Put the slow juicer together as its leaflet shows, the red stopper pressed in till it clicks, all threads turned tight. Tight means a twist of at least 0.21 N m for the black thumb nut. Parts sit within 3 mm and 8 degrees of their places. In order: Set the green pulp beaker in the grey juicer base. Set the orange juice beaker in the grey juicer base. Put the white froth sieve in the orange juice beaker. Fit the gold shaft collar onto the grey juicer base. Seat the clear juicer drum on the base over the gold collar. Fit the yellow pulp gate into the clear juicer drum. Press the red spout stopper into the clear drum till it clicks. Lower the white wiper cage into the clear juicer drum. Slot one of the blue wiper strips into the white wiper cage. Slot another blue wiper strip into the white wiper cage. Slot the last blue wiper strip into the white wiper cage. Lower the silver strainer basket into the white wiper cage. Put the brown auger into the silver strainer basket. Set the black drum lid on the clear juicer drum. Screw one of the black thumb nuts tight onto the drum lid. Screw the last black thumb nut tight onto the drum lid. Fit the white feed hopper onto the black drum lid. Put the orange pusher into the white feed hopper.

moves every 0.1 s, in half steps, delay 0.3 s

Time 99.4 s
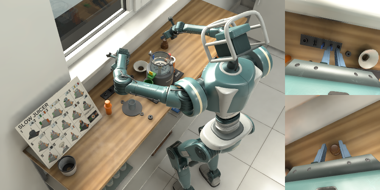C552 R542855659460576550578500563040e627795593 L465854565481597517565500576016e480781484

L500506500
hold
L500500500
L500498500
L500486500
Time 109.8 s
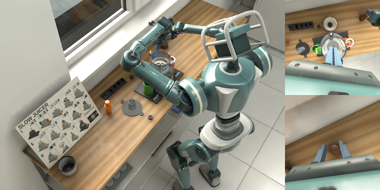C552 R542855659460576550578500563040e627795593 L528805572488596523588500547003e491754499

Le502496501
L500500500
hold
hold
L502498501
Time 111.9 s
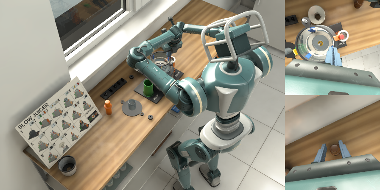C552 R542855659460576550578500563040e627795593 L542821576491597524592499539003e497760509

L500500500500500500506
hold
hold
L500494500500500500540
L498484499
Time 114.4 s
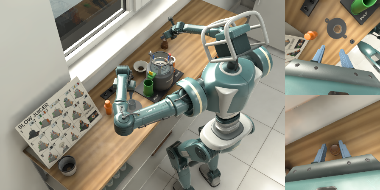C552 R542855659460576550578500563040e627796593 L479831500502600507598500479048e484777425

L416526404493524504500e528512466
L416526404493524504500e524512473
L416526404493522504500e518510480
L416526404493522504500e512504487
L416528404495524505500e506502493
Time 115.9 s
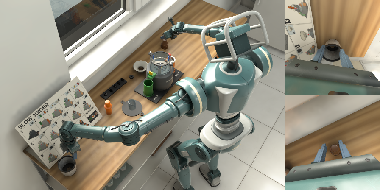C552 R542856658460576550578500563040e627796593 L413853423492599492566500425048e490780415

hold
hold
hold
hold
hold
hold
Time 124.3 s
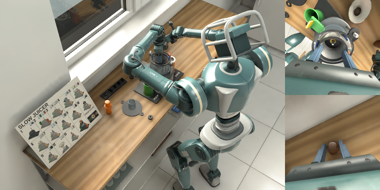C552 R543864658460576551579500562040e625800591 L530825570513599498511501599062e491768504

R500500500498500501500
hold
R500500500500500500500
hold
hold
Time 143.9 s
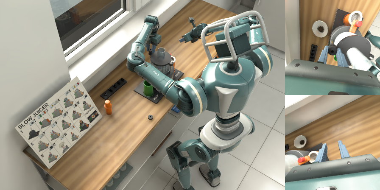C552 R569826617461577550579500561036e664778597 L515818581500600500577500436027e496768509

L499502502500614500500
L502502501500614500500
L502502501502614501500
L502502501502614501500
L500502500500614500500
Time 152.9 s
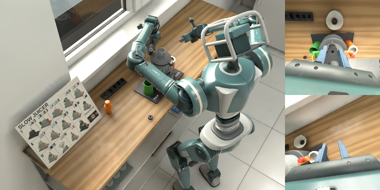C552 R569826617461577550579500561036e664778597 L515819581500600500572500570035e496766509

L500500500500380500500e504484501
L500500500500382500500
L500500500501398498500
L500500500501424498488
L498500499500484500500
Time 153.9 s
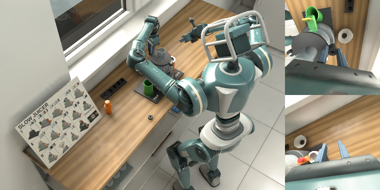C552 R569826617461577550579500561036e664778597 L515819581500600501446500584027e496763509

L500500500500620500500
L500500500499620502500
L500500500499622502500
L500500500500622500500
L500500500500620500500
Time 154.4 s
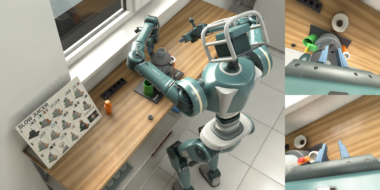C552 R569826617461577550579500561036e664778597 L515819581500600500557500582027e496765509

L500500500499620502500
L500500500500620500500
L500500500500620500500
L500500500502620501500e499498498
L500500500502622501500
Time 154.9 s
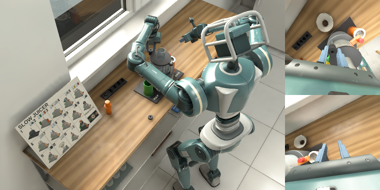C552 R569826617461577550579500561036e664778597 L515819581500600500599500486027e496767510

L500500500501622502500
L500500500501620502500
L500500500499620502500
L500500500500620500500
L500500500500620500500
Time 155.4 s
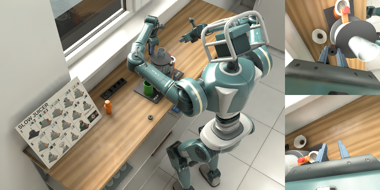C552 R569826617461577550579500561036e664778597 L515819581500600500531500405027e496768510

L500500500502620501500
L500500500502620501500
L500500500500618500500
L500500500500602500500
L500500500500580500500
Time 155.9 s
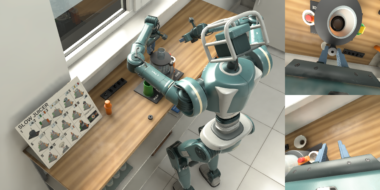C552 R569826617461577550579500561036e664778597 L515819581500600500438500422027e496770510

L500500500500548500500
hold
hold
hold
L500500500500468500510
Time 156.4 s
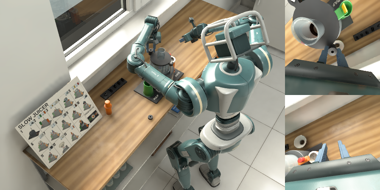C552 R569826617461577550579500561036e664778597 L515819581500600500400500493027e496771510

L500500500500434500508
L500500500500408500500e499490496
L500500500500390500500
L500500500500382500500
L500500500500380500500
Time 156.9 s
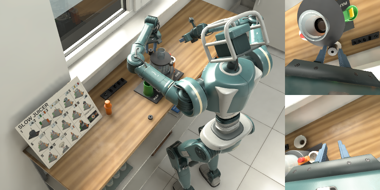C552 R569826617461577550579500561036e664778597 L515819581500600500408500462037e496771510

L500500500500380500500
L500500500501380498500
L500500500501380498500
L500498500500378500500
L500498500500378500500
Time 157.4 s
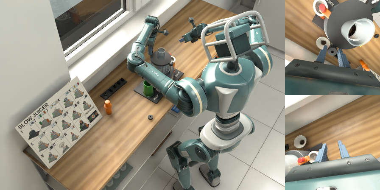C552 R569826617461577550579500561036e664778597 L515819581500600499479499402035e496769510

L500500500500380500500
L500502500500380500500
L499500502500380500500
L500500500500380500500e501488498
L500500500500380500500
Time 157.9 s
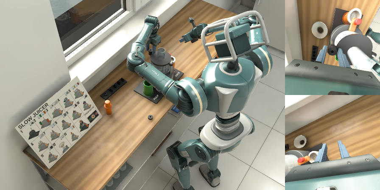C552 R569826617461577550579500561036e664778597 L515819581500600500585500447035e496768510

L500500500500380500500
L500500500500380500500
L500500500501380498500
L500500500501380498500
L500500500500380500500
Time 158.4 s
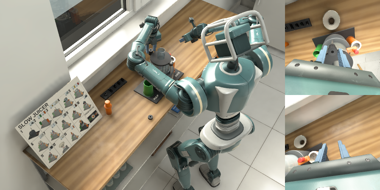C552 R569826617461577551579500561036e664778597 L515819581500600500591500542035e496766510

L500500500500380500500
L500500500500380500500
L498500499500382500500
L500500500500398500500
L500500500501424498488
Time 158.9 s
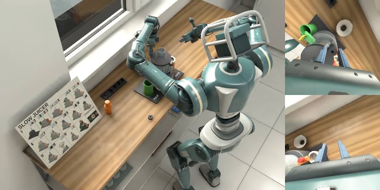C552 R569826617461577550579500561036e664778597 L515819581500600500492500600035e496765509

L502500501501484498500
L500500500500544500500e501498502
L500500500499588502500
L500500500499612502500
L500500500500620500494
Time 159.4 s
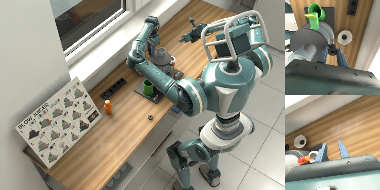C552 R569826617461577550579500561036e664778597 L515819581500600500440500580028e496764509

L500500500500620500500
L500500500500620500500
L500500500500620500500
L500500500500620500500
L500500500500622500500
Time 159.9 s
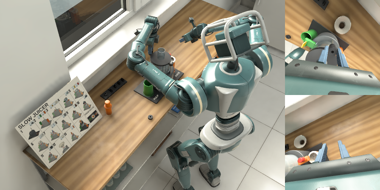C552 R569826617461577550579500561036e664778597 L515819581500600500537500593028e496765509

L500500500502622501500
L500500500502620501500
L500500500499620502500
L500500500499620502500e502496501
L500500500500620500500
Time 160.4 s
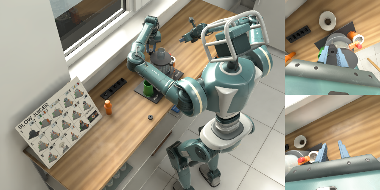C552 R569826617461577550579500561036e664778597 L515819581500600500598500518028e496767510

L500500500500620500500
L500500500502620501500
L500500500502622501500
L500500500500622500500
L500500500499620502500
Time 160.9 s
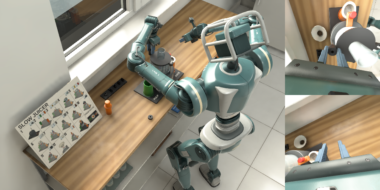C552 R569826617461577550579500561036e664778597 L515819581500600499552499414027e496768510

L500500500501620502500
L500500500502620501500
L500500500500620500500
L500500500500614500500
L500500500500580500500
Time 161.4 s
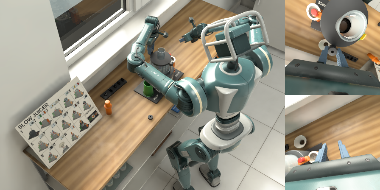C552 R569826617461577550579500561036e664778597 L515819581500600500446500416027e496770510

L500500500500542500500
L500500500500516500500
hold
hold
L500500500500470500510
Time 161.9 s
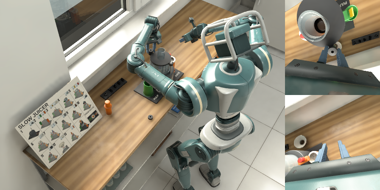C552 R569826617461577550579500561036e664778597 L515819581500600500404500472027e496770510

L500500500500436500508
L500500500500408500500
L500500500500392500500e501488498
L500500500500382500500
L500500500500380500500
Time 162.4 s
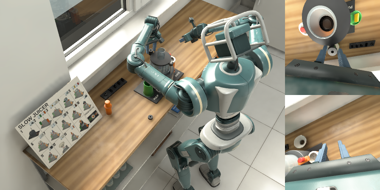C552 R569826617461577550579500561036e664778597 L515819581500600500417500445035e496770510

L500500500501380498500
L500498500501382498500
L500500500500382500500
L500500500500380500500
L500500500500380500500
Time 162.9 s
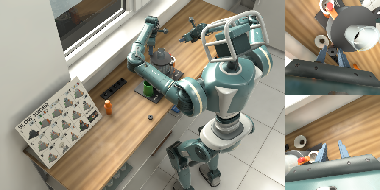C552 R569826617461577550579500561036e664778597 L515820581500600500498500400035e496769510

L500500500500380500500
L500500500500380500500
L500500500500380500500
L500500500500382500500
L500500500501382498500
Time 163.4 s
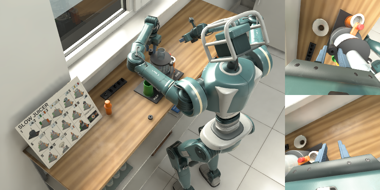C552 R569826617461577550579500561036e664778597 L515819581500600500593500463035e496768510

L500500500501380498500
L500500500500380500500e502488501
L500500500500382500500
L500500500500382500500
L498500499500380500500
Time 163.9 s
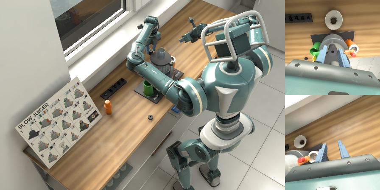C552 R569826617461577550579500561036e664778597 L515820581501600500575499566035e496767509

L500500500500380500500
L502500501501380498500
L500500500501384498500
L498500499500400500500
L500500500498424499465
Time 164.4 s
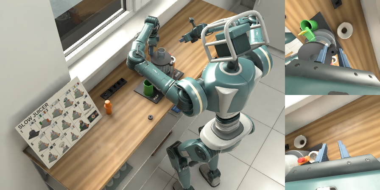C552 R569826617461577550579500561036e664778597 L515820581500600500476500597035e496765509

L502500501498480499500
L500500500500536500500
L500500500500576500500
L500500500500596500500
L500500500500602500500
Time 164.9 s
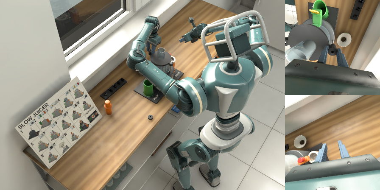C552 R569826617461577550579500561036e664778597 L515819581500600500427500568028e496764509

L500500500500604500500
L500500500500604500500e500500500
L500500500500604500500
L500500500502604501500
L500500500502602501500
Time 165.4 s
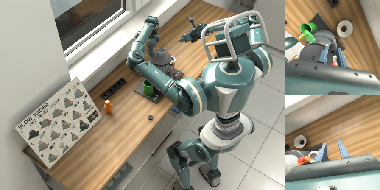C552 R569826617461577550579500561036e664778597 L515820581500600500507500600027e496765509

L500500500502602501500
L500500500502604501500
L500500500502604501500
L500500500500604500500
L500500500500604500500
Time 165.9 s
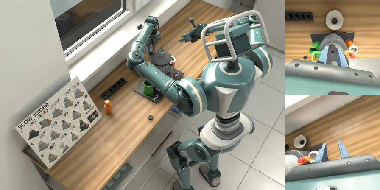C552 R569826617461577550579500561036e664778597 L515820581500600500585500553027e496766510

L500500500500604500500
L500500500500602500500
L500500500500602500500
L500500500502604501500
L500500500502604501500
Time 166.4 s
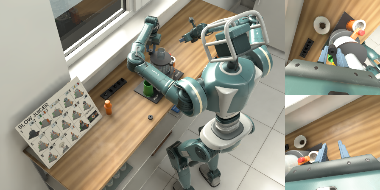C552 R569826617461577550579500561036e664778597 L515820581500600500592499461027e496768510

L500500500502604501500
L500500500501604502500
L500500500501604502500
L500500500502604501500
L500500500500604500500e499494496
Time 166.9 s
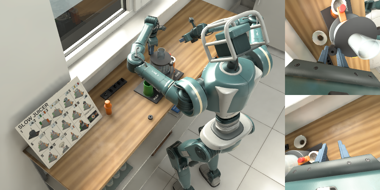C552 R569826617461577550579500561036e664778597 L515820581500600500522499402027e496769510

L500500500500604500500
L500500500500606500500
R500500500 L500500500500496500500
hold
hold
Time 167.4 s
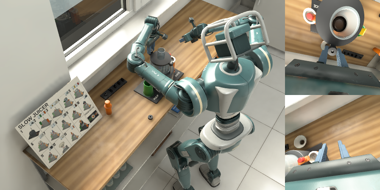C552 R569826617461577550579500561036e664778597 L515820581500600500435500424027e496769510

hold
hold
L500500500500510500500
L500500500500524500500
L500500500500540500500
L500500500500550500500
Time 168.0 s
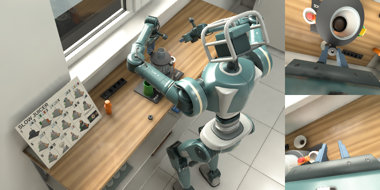C552 R569826617461577550579500561036e664778597 L515820581500600500442500418027e496769510

L500500500500546500500
L500500500500538500500
L500500500500522500500
L500500500500510500500
hold
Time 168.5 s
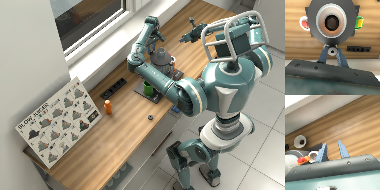C552 R569826617461577550579500561036e664778597 L515820581500600500422500437028e496770510

hold
L500500500500502500510
L500500500500502500509
hold
hold
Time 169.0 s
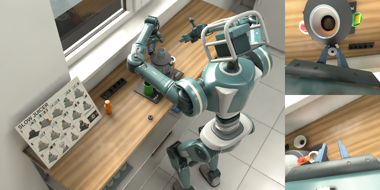C552 R569826617461577550579500561036e664778597 L515820581500600500415500447027e496770510

L500498500
L500490500
L500480500
L500470500
L501466496500498500500
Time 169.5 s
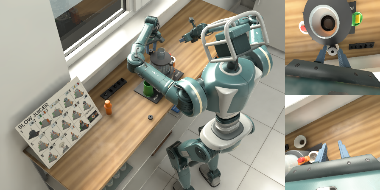C552 R569826617461577550579500561036e664778597 L515820581500600500415500448036e496770510

L500476484500486500500
L499490465500470500500
L499498435500444500500
L498500410500420500504
L498504394500408500500e449496413
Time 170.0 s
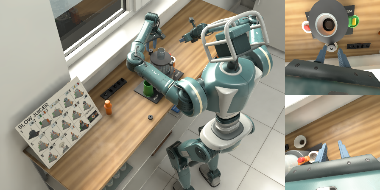C552 R569826617461577550579500561036e664778597 L515813579500600500418500442036e495767509

L500510388499404498500e453496406
L500532386499400498500
L500558386498400499500
L498582385498400499500
L498596385501400498500
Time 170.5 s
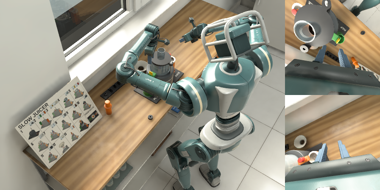C552 R569826617461577550579500561036e664778597 L515814554500600501481500402040e483766490

L498600385501400498500
L500600386499400498500
L500600388498402499500
L500600394498406499500
L501600413500422500500e514524421
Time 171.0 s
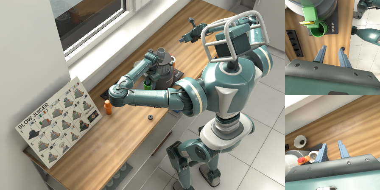C552 R569826617461577550579500561036e664778597 L515837523500600501567501426040e476775462

L500594438500444500500e511520451
L501576467500470500500e506520485
L499556487500488500500e501514504
L499530498
L499510502
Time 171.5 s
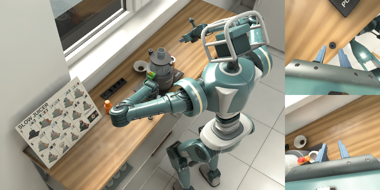C552 R569826617461577550579500561036e664778597 L515863500500600500599500485040e479784440

L500502500
L500500500
hold
hold
hold
L501506498
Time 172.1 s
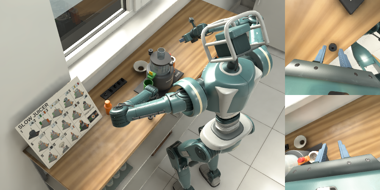C552 R569826617461577550579500561036e664778597 L515869499500600500599500488040e479786440

L501512498
L501522498498498499500
L501530498
L500526500500500500500
L500518500500500500483
L500508500
L501502498500500500500
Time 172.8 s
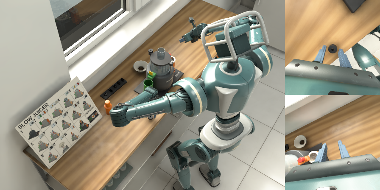C552 R569826617461577550579500561036e664778597 L515873499500600499599500489040e479788442

L500500500
L500500500
hold
L500498500500500500495
L500486500
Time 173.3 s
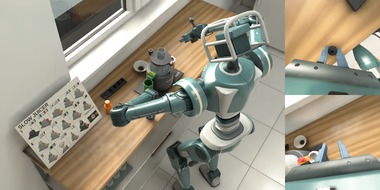C552 R569826617461577550579500561036e664778597 L515876499500600500599500488027e478788443

L500468500
L501442502500498500500
L504420507500492500500
L515406527500472500500
L527402551500450500500
L541400576498428499500e481476599
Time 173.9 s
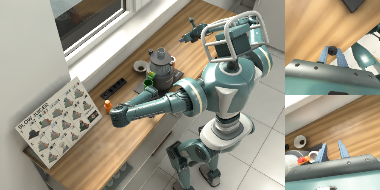C552 R569826617461577550579500561036e664778597 L515869499500600500599500489027e479786440

L551400593498410499500e485468631
Re499502502 L555398600500402500500e497460638
L557398601500400500500e511454634
L555400600501400498500
L555406600501400498500
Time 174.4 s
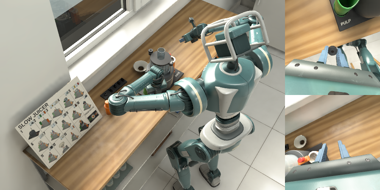C552 R569826617461577551579500561036e664778597 L523843514500600500592500540027e476780458

L555420600500400500500
L556440598500402500500
L551466593502408501500
L546488583502416501500
L532502558502440499500
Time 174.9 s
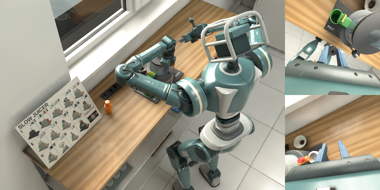C552 R569826617461577551579500561036e664778597 L537819539500600500533500594027e484767491

L516506533502466499500
L505504514502486501500
L501502504500496500500
hold
hold
